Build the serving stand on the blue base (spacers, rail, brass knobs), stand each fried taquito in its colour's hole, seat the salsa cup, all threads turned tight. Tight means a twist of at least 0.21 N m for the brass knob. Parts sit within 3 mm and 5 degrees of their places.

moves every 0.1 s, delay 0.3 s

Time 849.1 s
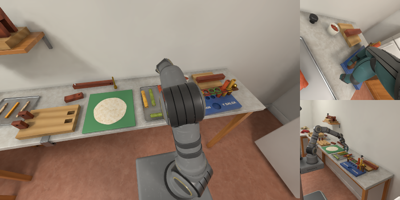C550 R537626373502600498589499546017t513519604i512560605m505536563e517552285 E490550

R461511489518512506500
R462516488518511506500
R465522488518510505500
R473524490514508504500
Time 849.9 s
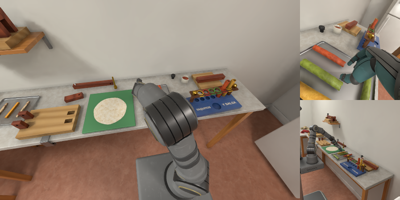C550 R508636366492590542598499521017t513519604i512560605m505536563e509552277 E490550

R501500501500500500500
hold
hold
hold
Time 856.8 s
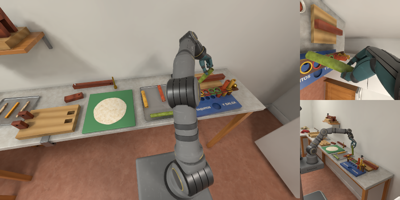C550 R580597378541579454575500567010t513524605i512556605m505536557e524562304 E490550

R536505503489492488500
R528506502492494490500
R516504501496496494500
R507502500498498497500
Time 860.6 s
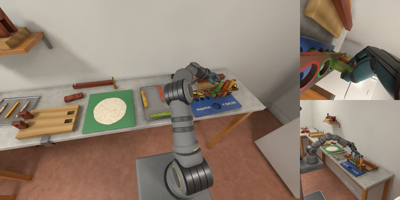C550 R606624380568551447562499579012t512522605i512557606m505536557e525575317 E490550

Rm500500504
Rm500500504
hold
hold
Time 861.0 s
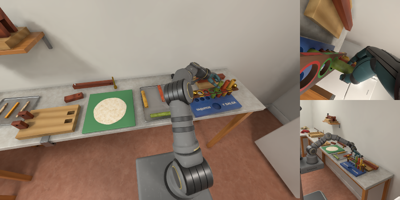C550 R606624380568551447562499579018t512518605i513561606m505536558e524575317 E490550

hold
Rm500500501
hold
R500499500
R500494500
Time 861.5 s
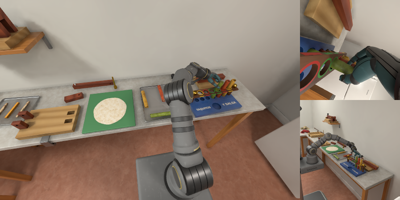C550 R606624380568551447562499579019t512517605i513562606m505536562e524575317 E490550

R500487500
R501476500
R500468500501499501500t500501500i500498500
R496464498504497504500
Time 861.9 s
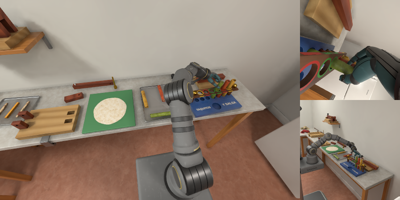C550 R606623380568551447562499579019t512517605i513562606m505536562e524575317 E490550

R490467497507495508500
R485476495509492513500
R482486494510491516500
R479496493510490517500
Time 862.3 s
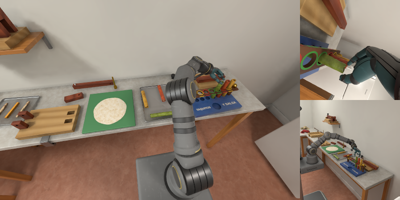C550 R605614380568553449561498579018t512518605i513561606m505536562e525570313 E490550

R478503493510490518500
R477508492510490518500
R475511492510490519500
R474511492509489519500
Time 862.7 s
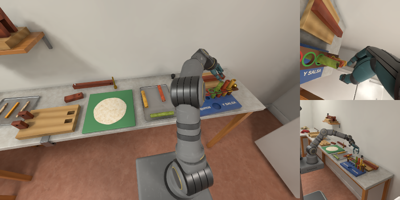C550 R599608379562569463552499585018t512518605i513560606m505536562e527559302 E490550

R473511491508489520500
R472510490507490520500
R471510489507490520500
R470509489506490520500
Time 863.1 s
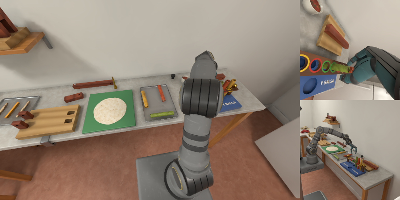C550 R590612376548586480541499591018t512518605i513560606m505536562e530552290 E490550

R470508488506490520500
R469507487505490521500
R468507485504489521500
R467508484503489521500
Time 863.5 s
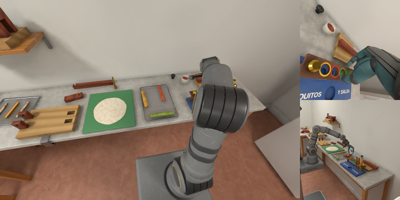C550 R579616373527596493529499596018t512518605i513560606m505536562e534548280 E490550

R466509484503489521500
R466511483502490521500
R467513482502490522500
R466516481501489522500
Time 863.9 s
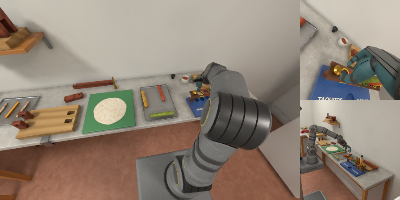C550 R566619368503600500516499599018t512518605i513560606m505536562e536546273 E490550

R467518480501489522500
R467520479500489521500
R468522479499490521500
R469528479498490519500
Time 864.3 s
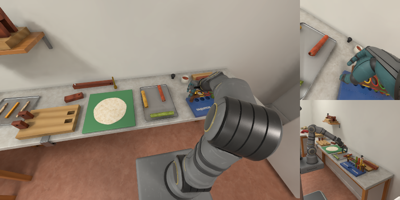C550 R553623361476597501504500600018t512518605i513560606m505536562e537546270 E490550

R473532481498491517500
R480529485498493513500
R487522491499496509500
R494512495499498505500
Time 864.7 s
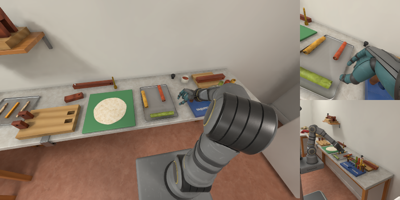C550 R541631353453588496491500600018t512518605i513560606m505536562e537546273 E490550

hold
R500501500
hold
hold
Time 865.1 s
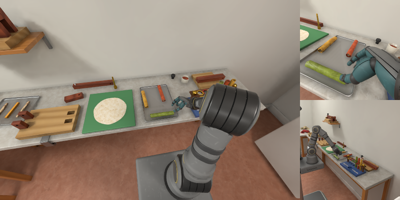C550 R534640348442581491484500599018t512518605i513560606m505536562e538548281 E490550

hold
R500501500
R498505500
R496510500
R493517500
R491522500
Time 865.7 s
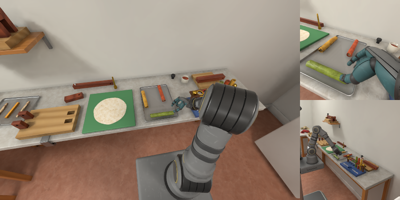C550 R534640348442581491484500599018t512518605i513560606m505536562e538548281 E490550

R490524499
R492522499
R494516499
R496510500
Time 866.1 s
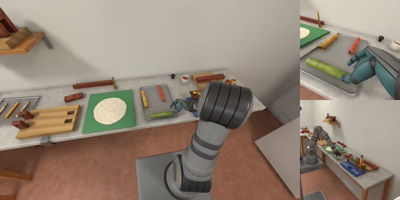C550 R532645348442581490484500599018t512518605i513560606m505536562e538549285 E490550

hold
hold
R500501500500499500500
Rt500507500i500494500
